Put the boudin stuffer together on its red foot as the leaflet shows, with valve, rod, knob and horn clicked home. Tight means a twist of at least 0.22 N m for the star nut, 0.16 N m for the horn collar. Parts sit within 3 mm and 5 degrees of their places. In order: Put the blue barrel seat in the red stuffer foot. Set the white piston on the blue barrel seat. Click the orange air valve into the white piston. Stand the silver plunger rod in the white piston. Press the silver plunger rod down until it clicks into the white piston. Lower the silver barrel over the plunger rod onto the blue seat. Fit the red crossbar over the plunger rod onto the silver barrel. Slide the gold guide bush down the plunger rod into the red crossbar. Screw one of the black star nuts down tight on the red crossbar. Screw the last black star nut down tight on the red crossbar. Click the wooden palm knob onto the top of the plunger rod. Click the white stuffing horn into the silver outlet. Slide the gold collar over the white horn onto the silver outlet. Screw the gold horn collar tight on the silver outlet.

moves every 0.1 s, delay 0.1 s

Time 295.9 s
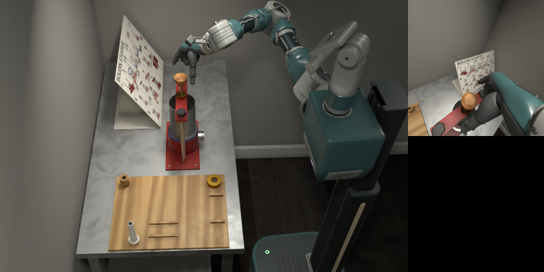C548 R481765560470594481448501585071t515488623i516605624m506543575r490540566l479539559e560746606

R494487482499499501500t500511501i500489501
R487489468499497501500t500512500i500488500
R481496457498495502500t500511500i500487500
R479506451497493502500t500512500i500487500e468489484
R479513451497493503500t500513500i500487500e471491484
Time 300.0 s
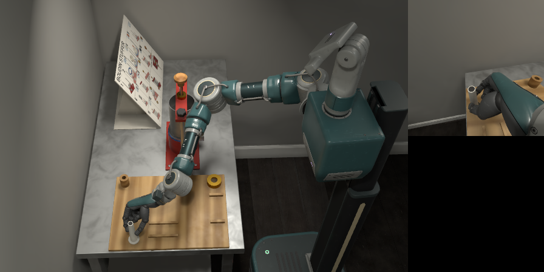C548 R439839453473577441409501542008t515530625i515563626m506543574r490540566l479539560e505778543

Rt501507498i501492498m500500499r500500499l500500499
Rt501514496i502487495m500500497r500500497l501500497
Rt502517494i503483493
Ri503484494m500500497r500500497l501501497
Rt502518494i503483494m500500497r500500497
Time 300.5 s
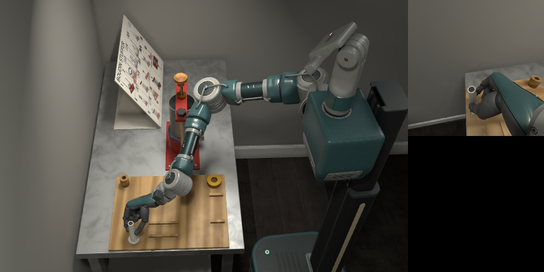C548 R439839453473577442409501542006t515531624i516561625m507543571r490540563l479539557e505778543

R501497499m500500497r500500497l500500498
R501487500m500500497r500500497l500500498e498491502
R503476502e497484506
R513471514501499501500m500500497r500501497l500501498e501482521
R525473527502497501500e507483536
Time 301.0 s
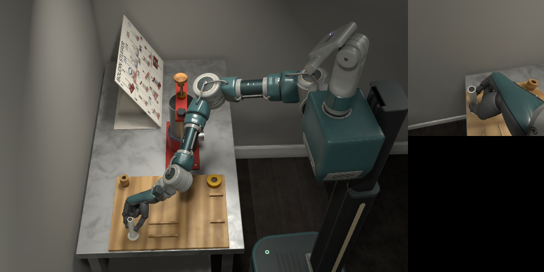C548 R441831455473577442409500542006t515531624i516561625m507544567r490540559l479540553e504772547

R532481537506494503500m500500497l500501498e512483544
R536490539510490506500r500501499e516486544
R537498539513486508500e519488542
R537502538515484509500m500501498r499501499l500501499e522489542
R536506537516484509500e523491538
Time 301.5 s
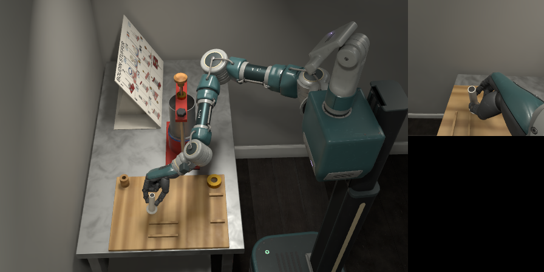C548 R458826476474584452404484523006t515531624i516561625m507544564r490542557l478541551e513765569

R535508535517483510500e524491535
R534509532517483510500r500501499
R532509530517483510500
R531510529516483509500
R530510529516483509500
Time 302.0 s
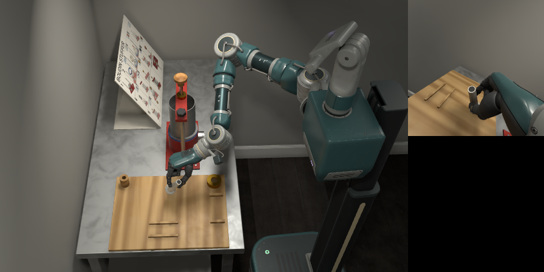C548 R475831494471591470407465485006t515531624i516561625m507545562r490543556l478542551e526762586

R530510528516483510500
R529510527517483510500
R529510526517483510500e537501525
R529510526516483510500e542504524
R529510526516483510500e544503522
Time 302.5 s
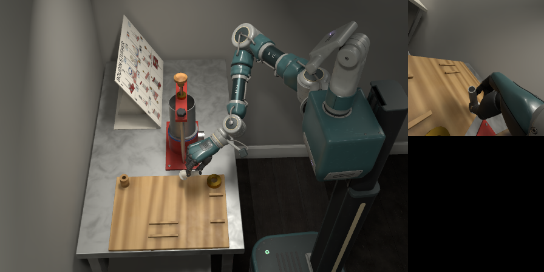C548 R490837509460591487425460447006t515531624i516561625m507545562r490543556l478542551e544762599

R529510527517483510500e543498519
R530510527517483509500e542494516
R530510528516484509500
R530510529516484510500
R531510530516483510500
